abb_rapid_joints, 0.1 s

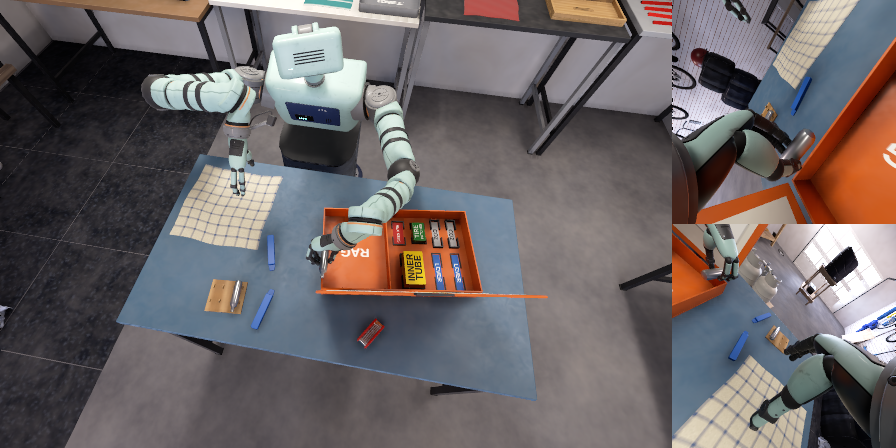R joints 130 64 -67 109 -135 116 -146, 556 -97 191, 0 0 -100, 100 0 0, 81, tips 13 -10 103, 18 89 104, 3 90 105. L joints 104 44 -37 54 125 -108 -23, 717 143 102, 20 5 -98, -8 100 3, 16, tips 12 -24 104, 18 -53 106, 3 -53 105. Torso joints 72. Base. Camera 1038 216 879, -49 -7 -87, -17 99 2
T_ROB_R: MoveAbsJ [130.3,64.2,-66.6,108.6,-134.9,116.2,-145.6], vmax, fine, tool0;
T_ROB_R: g_MoveTo 80.6;
T_ROB_R: Set_thumb [12.6,-10.4,103.3];
T_ROB_R: Set_index [17.8,89.0,104.3];
T_ROB_R: Set_middle [3.4,89.6,105.3];
T_ROB_L: MoveAbsJ [104.4,43.9,-36.6,54.0,125.0,-107.6,-22.8], vmax, fine, tool0;
T_ROB_L: g_MoveTo 16.4;
T_ROB_L: Set_thumb [12.5,-23.9,104.3];
T_ROB_L: Set_index [17.6,-52.6,105.6];
T_ROB_L: Set_middle [3.1,-53.1,104.9];
Set_torso [72.4];
Set_base [0.0,0.0,0.0];

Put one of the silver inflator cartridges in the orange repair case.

T_ROB_R: MoveAbsJ [129.9,64.6,-66.4,108.7,-134.8,115.9,-145.7], vmax, fine, tool0;
T_ROB_L: MoveAbsJ [104.7,43.5,-36.8,53.5,124.8,-107.6,-22.8], vmax, fine, tool0;
T_ROB_L: g_MoveTo 1.7;
T_ROB_L: Set_thumb [14.5,-43.2,97.8];
T_ROB_L: Set_index [16.8,-39.5,100.7];
T_ROB_L: Set_middle [3.4,-48.0,102.9];
Set_base [-6.7,18.5,0.0];
